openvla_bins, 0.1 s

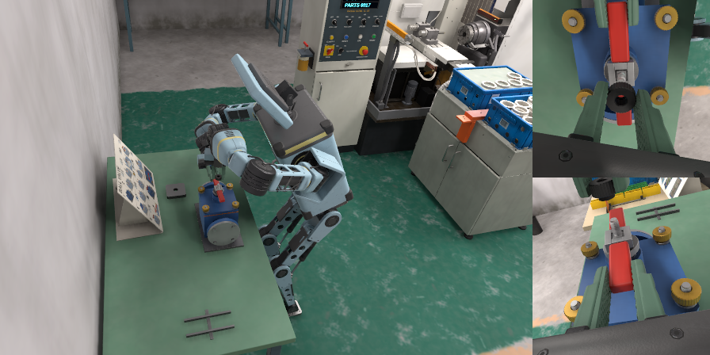R -220 1 1784, 27 80 -54, -95 14 -28, 21. L -194 -6 1692, -8 77 63, 100 6 6, 26. Base. Camera 1357, 8 -77 -63

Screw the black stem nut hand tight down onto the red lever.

128 128 128 128 128 128 0 128 130 130 128 128 128 0 128 128 128
